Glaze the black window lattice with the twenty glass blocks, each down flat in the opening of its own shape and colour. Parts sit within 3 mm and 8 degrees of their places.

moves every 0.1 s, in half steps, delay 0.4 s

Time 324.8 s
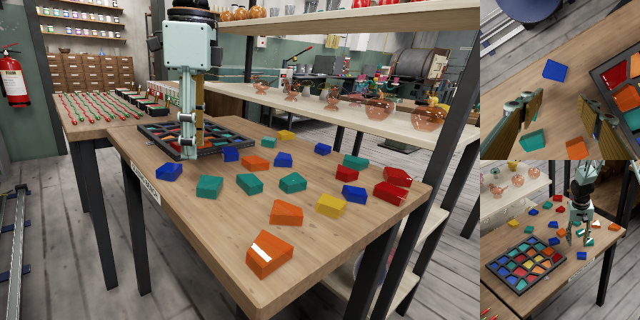C522 R478542383499600502508498600072e440348364

R505506489497502497500
hold
hold
hold
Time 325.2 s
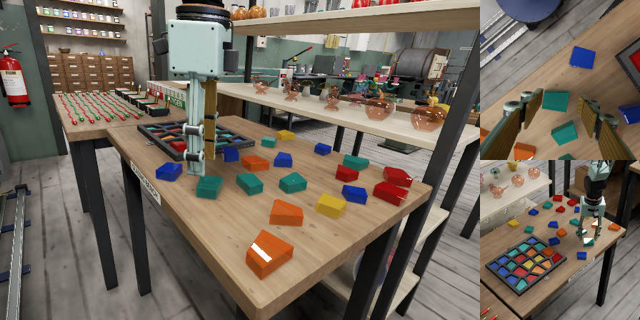C522 R484544369499600501516499599072e444349356

R502516501
R502532501
R501538502
R500530500500500500495
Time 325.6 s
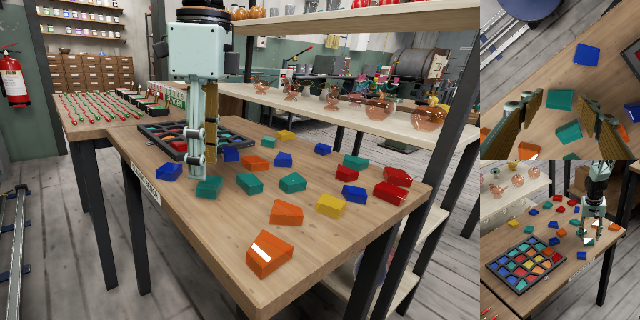C522 R484544369500600500516500599072e444349357

R500520500
R500512500
hold
hold
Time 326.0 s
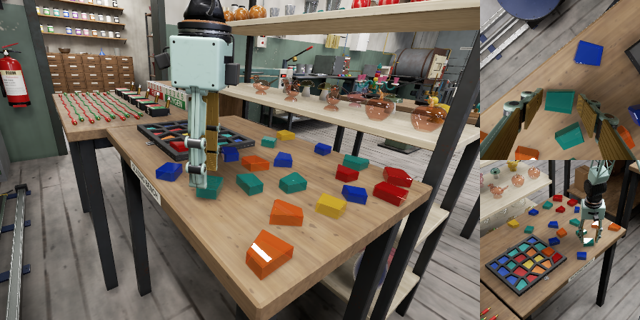C522 R485551369500600500516500599072e449355358

R500500500
R500500500500500500485
hold
hold
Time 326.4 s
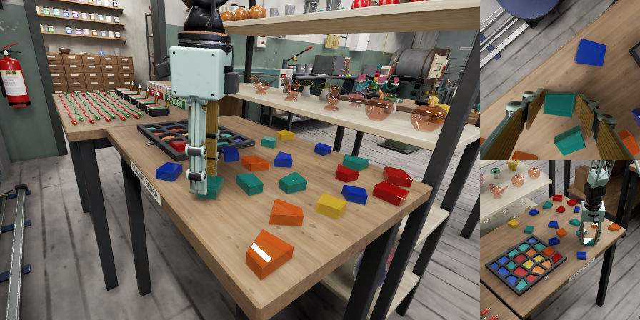C522 R485552369500600500516500599067e450356359

hold
hold
R500500500500500500491
hold
hold
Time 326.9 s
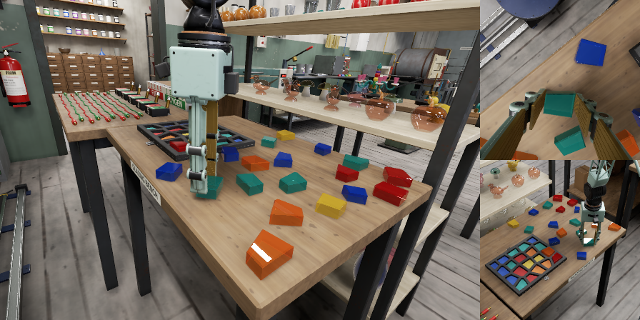C522 R485552369500600500516500599059e450356359

R500480500
R500458500500498500500
R499446504500494500500
R502452515500488500500
R503466536499468502500
R505478559498444501500
R507492583498424499500
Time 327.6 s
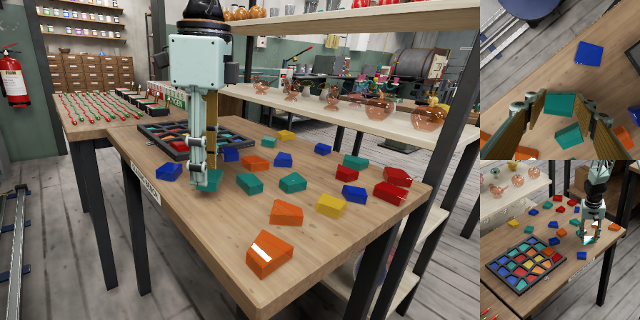C522 R485545369501600500514500599059e445350357

R508498595500410500500
R507500599502404501500
R508500600504406501500
R508498600504406499500
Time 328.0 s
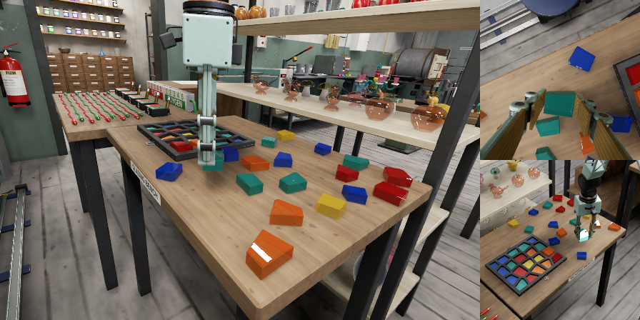C522 R486540381500600499476501597059e440348365

R508500600504406499500
R507502599504408499500
R507502599504408501500
R506504595504412501500
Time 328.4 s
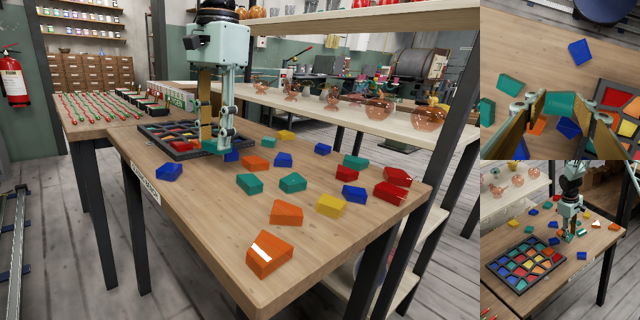C522 R488540402500600498418501557059e438352378

R506508586504418499500
R506514570504434499500
R504520553504450499500
R504524532504470499500
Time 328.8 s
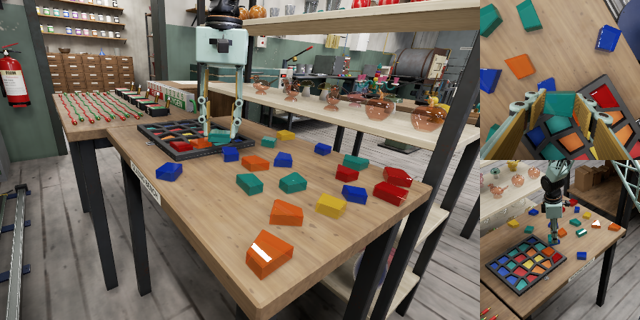C522 R489541426499600498401499484059e436357391

R502520515504486499500
R501510504
R500506500502498501500
R500500500500500500500
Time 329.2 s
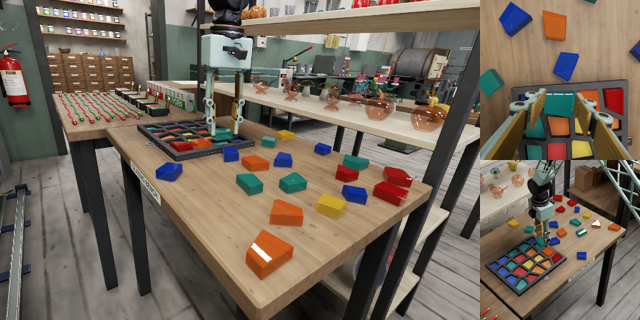C522 R490545436500600499412499452059e437363398

hold
hold
R498510499
R496520499
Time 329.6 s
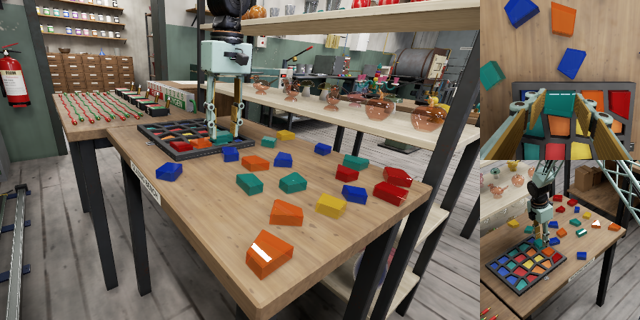C522 R491546436500600500413500451059e438363399

R498522499
R500514500
R500506500
hold
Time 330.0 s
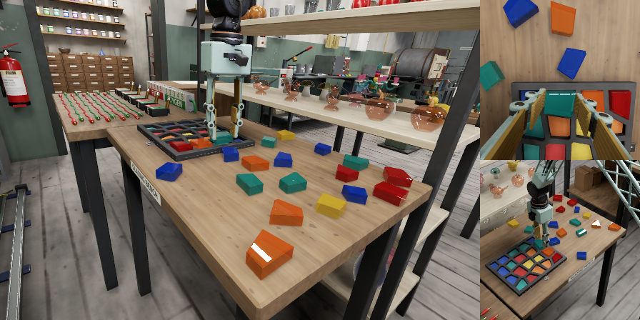C522 R490549436500600500412500452059e438365399

hold
R500502500500500500510
R500502500500500500503
R500494500
R498478499
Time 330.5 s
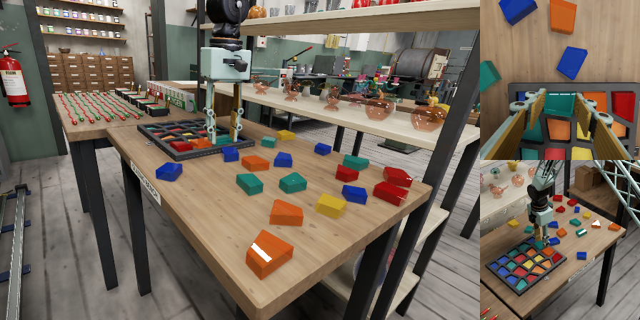C522 R490550436500600500412500452059e439366400

R502466501
R510464501500504500500
R531472502500512500497
R557482503500520500500
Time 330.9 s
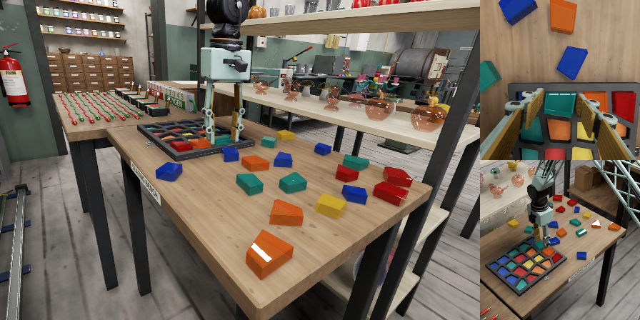C522 R490550436500600500412500452063e438365399

R585492506501530502500
R606498506501540502500
R620500507502546499500
R624500508501546496500
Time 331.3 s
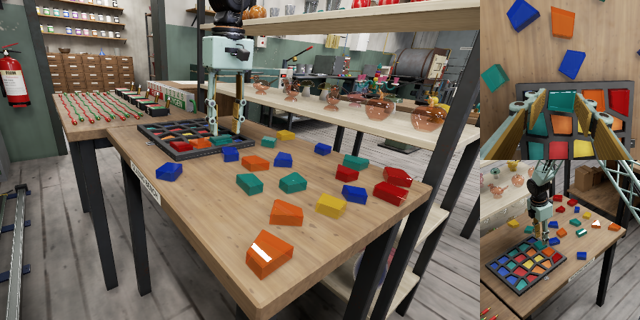C522 R497542436501600500409500459059e438363397

R625502507501546496500
R626502507503548497500
R626502507503548495500
R626502509503546495500
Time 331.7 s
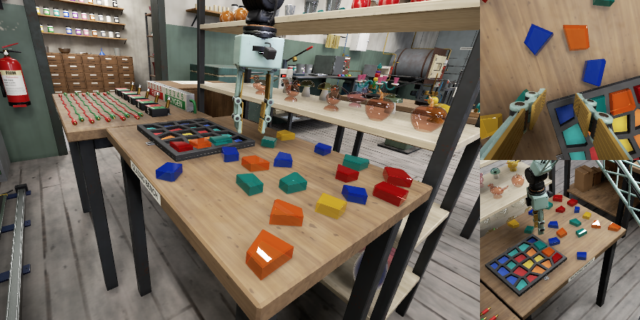C522 R518542438498600500401499486059e450375394

R620504507502544494500
R610506507502540492500
R591508508502534492500
R571510505502526492500
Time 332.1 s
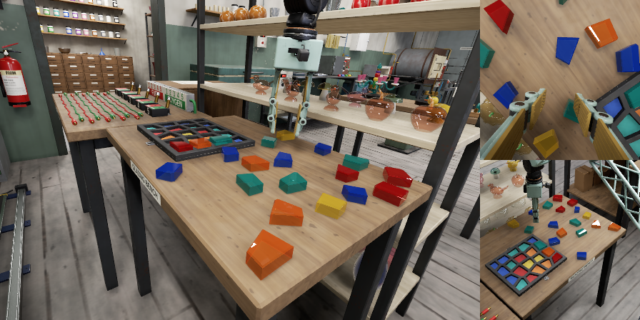C522 R544542439498600501402498521059e462392392

R547512504502516494500
R524508502502508494500
R510506503
hold
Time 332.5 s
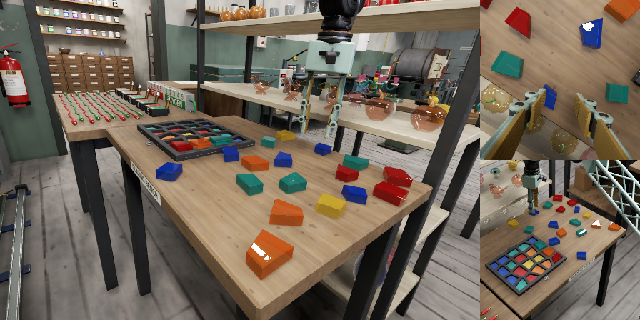C522 R566542440499600501412498547059e471410391

hold
hold
R499516502
R499532502
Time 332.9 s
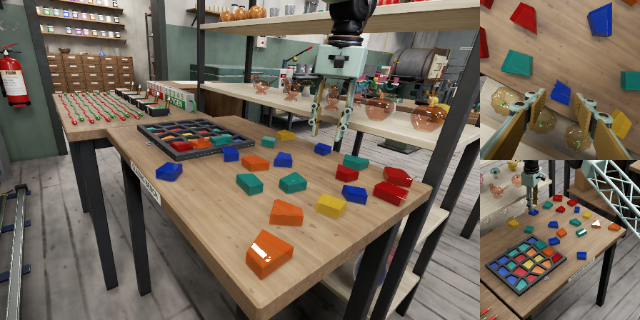C522 R571544440501600502415500552059e472412391

R500540500
R500530500502500501495
R502518501
R502512501
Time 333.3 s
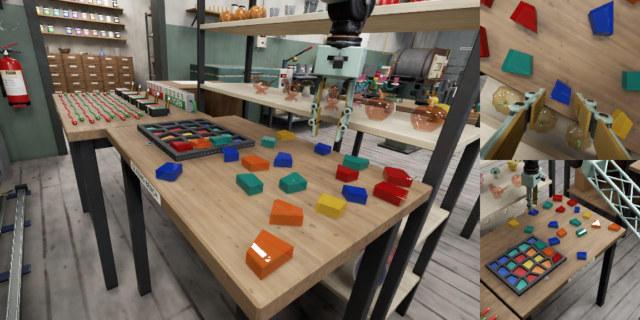C522 R571547440502600502415500552059e473414392

hold
hold
R500500500500500500485
hold
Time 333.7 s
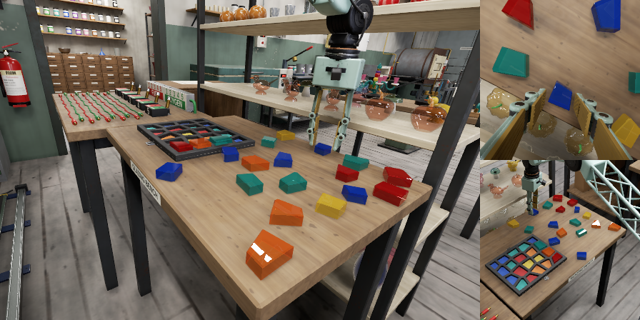C522 R571552440501600503415500552056e474417392

hold
hold
hold
R500500500498500499490
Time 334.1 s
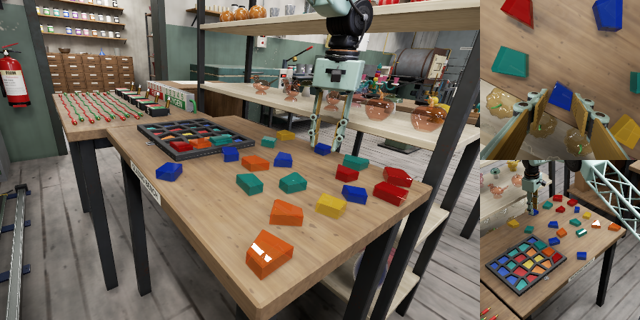C522 R571552440501600503415500552046e474417392

hold
hold
R500480500
R498458499
R492444500
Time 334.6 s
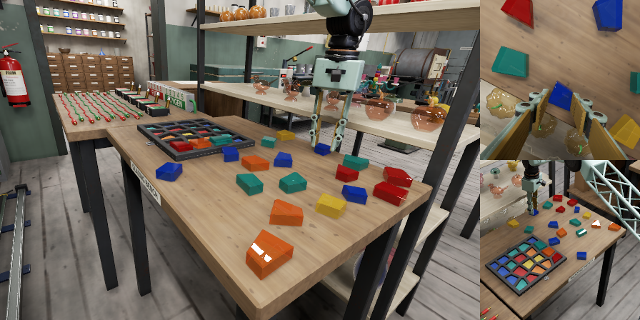C522 R571552440501600502415500552046e474417392

R483452502500502500500
R457466505
R431476509499502502500
R404488511499504502500
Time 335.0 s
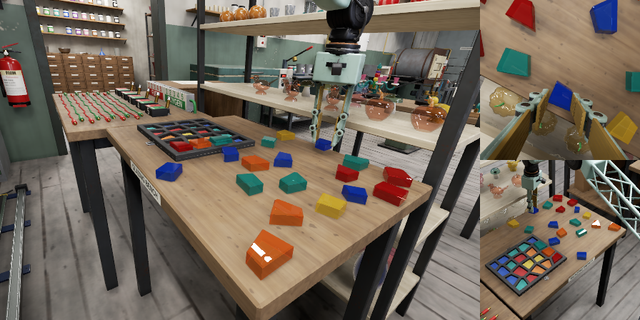C522 R570544440502600502415500552046e472411392

R385496513499504502500
R376498514499504504500
R374496514497504503500
R376498514497504505500
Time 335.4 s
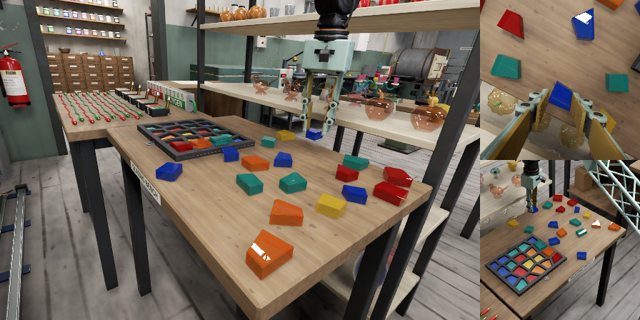C522 R557540442503600503416501554046e464395393

R378500515498506506500
R387506513
R400510510498504506500
R423516510
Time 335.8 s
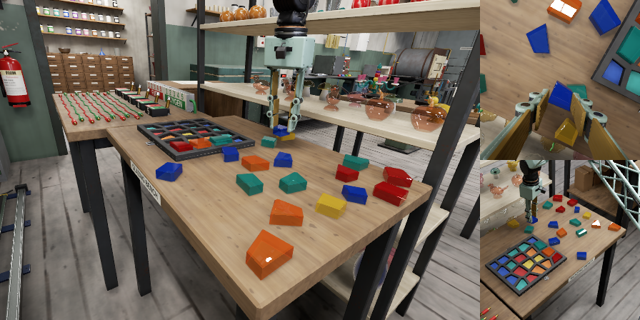C522 R530540445505600503418502557046e451378397

R444522508498502506500
R470522504
R487518503
R498510501
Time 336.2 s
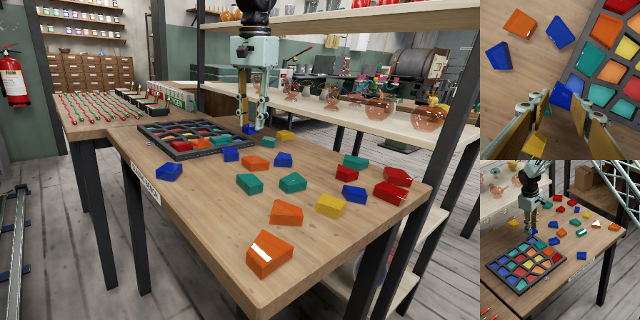C522 R508542448504600502420502559046e441369401

R500504500
hold
hold
R502510501
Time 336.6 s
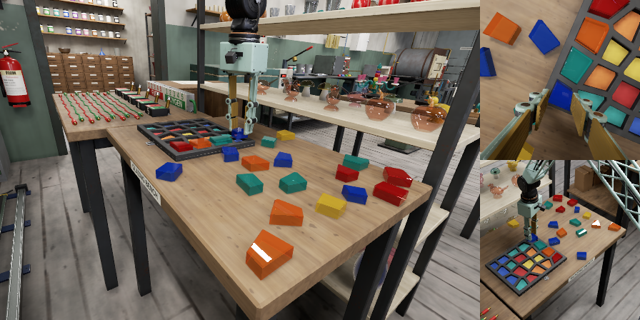C522 R504546449502600502420500560046e441371403

R502518501
R500522500
R500516500
R500508500
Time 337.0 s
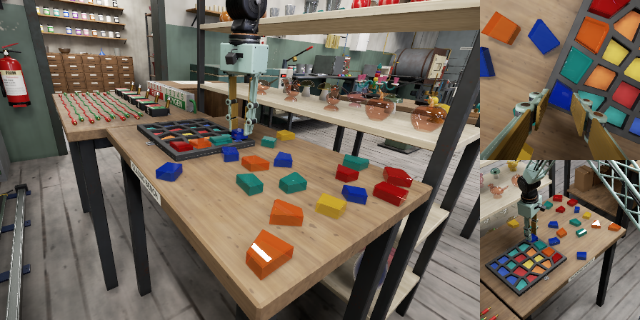C522 R504547449502600502420500560046e442371403

hold
hold
R500502500500500500510
R500502500500500500508
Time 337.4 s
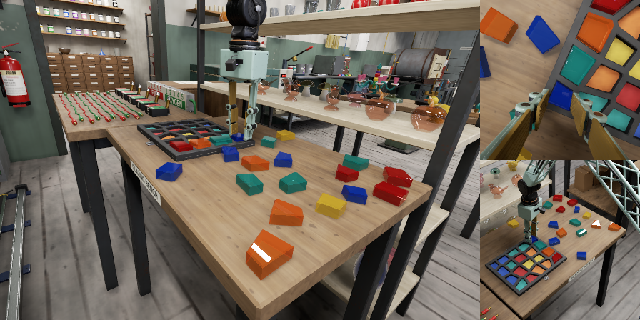C522 R504550449502600502420500560046e443374404

hold
hold
hold
hold
R500490500
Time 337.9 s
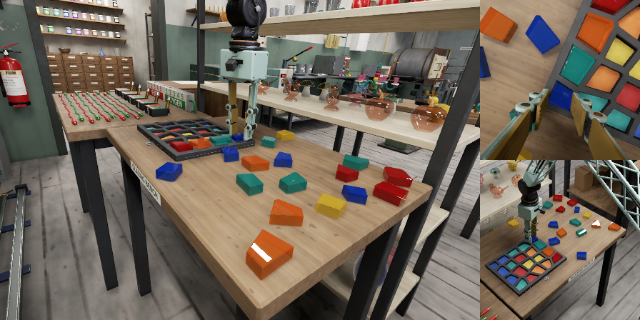C522 R504551449502600502420500560053e443374404

R500476500
R504466499500502500500
R509466496500506500500
R528474489500516500507
R555482480500530500500
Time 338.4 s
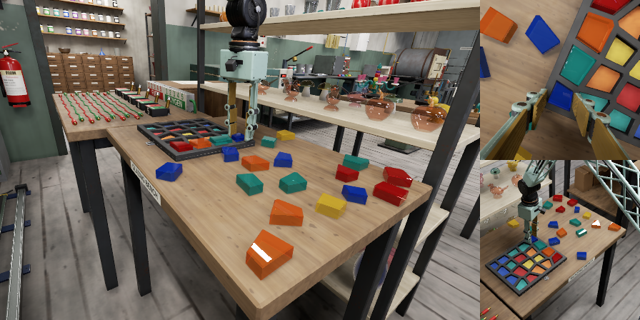C522 R504548449502600502420500560054e442372403

R584492467499546502500
R605498458499558502500
R618500453499564502500
R623502452500566500500
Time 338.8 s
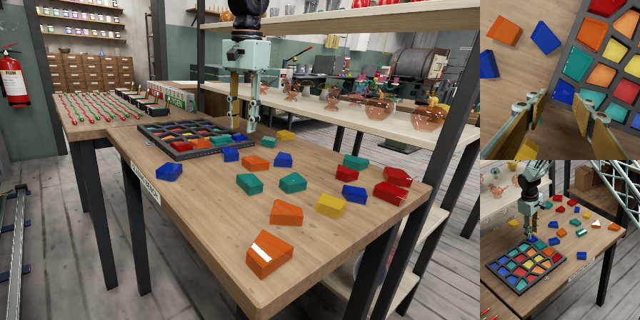C522 R510542446503600502428500569055e443370400

R623502450499566498500
R623502450499566498500
R623502452499566496500
R623504452501566496500
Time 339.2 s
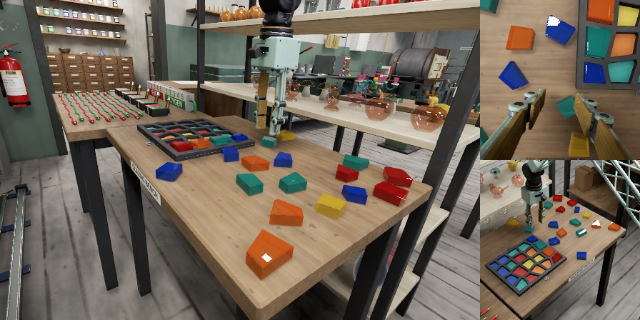C522 R534542436500600501467499594061e456381392

R616502454501564496500
R607506456499558496500
R590508466499548496500
R569510475501536496500
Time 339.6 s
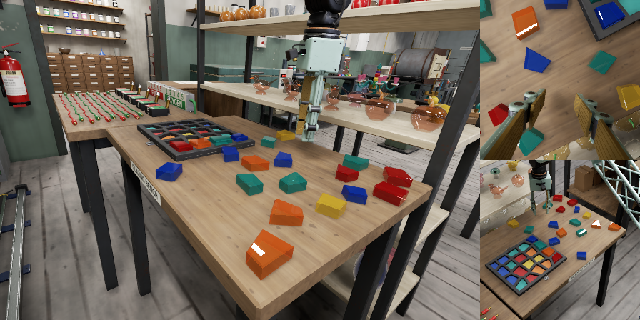C522 R560542425499600500516500599061e469396384

R545510485501522496500
R522510494500512494500
R508508500
R502504501
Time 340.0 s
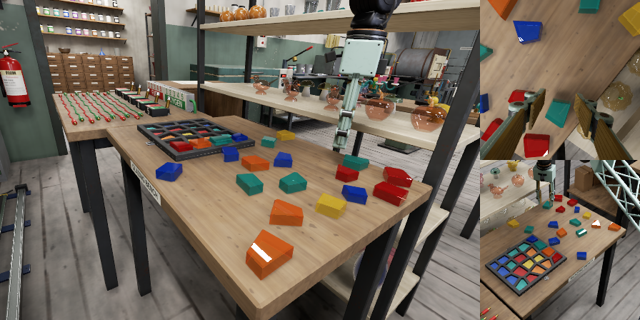C522 R578542418498600500548501588061e479414379

hold
hold
R499498502500500500500
R500500500
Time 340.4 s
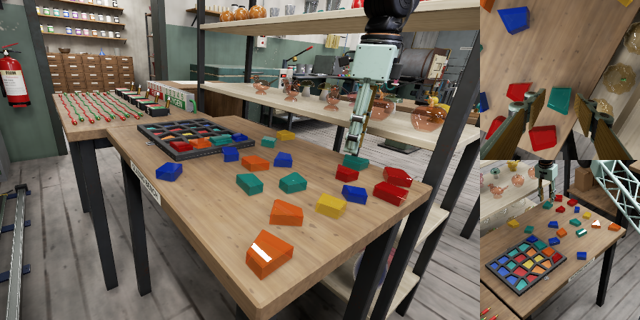C522 R583544416500600500556500583061e480417378

hold
R500510500
R500524500
R501534498
